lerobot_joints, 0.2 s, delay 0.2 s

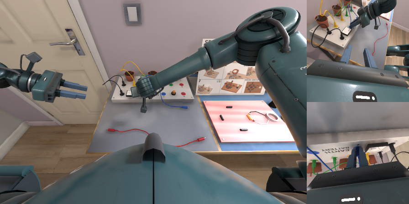R joints 106 3 -123 98 -128 54 -78, 519 63 48, 65 18 -74, -27 96 0, 10. L joints 109 90 -111 112 -40 57 -69, 404 279 160, 25 -80 -55, -96 -29 -1, 36. Torso joints 313. Base. Head 0 49. Camera 107 0 439, 66 0 -75, 0 -100 0
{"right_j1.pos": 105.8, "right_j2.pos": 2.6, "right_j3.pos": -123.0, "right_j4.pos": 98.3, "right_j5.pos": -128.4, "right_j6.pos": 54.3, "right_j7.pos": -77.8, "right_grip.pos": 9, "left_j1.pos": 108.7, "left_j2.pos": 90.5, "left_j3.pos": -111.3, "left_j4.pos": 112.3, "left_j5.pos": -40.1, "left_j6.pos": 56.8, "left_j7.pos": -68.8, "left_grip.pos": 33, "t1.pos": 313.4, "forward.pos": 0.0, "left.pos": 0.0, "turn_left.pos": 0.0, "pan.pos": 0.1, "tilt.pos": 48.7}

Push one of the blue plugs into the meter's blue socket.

{"right_j1.pos": 106.0, "right_j2.pos": 2.7, "right_j3.pos": -122.9, "right_j4.pos": 98.3, "right_j5.pos": -128.0, "right_j6.pos": 54.3, "right_j7.pos": -78.0, "right_grip.pos": 0, "left_j1.pos": 108.7, "left_j2.pos": 90.5, "left_j3.pos": -111.4, "left_j4.pos": 112.4, "left_j5.pos": -40.1, "left_j6.pos": 56.7, "left_j7.pos": -68.9, "left_grip.pos": 33, "t1.pos": 313.9, "forward.pos": 0.0, "left.pos": 0.1, "turn_left.pos": 0.0, "pan.pos": 0.0, "tilt.pos": 48.7}
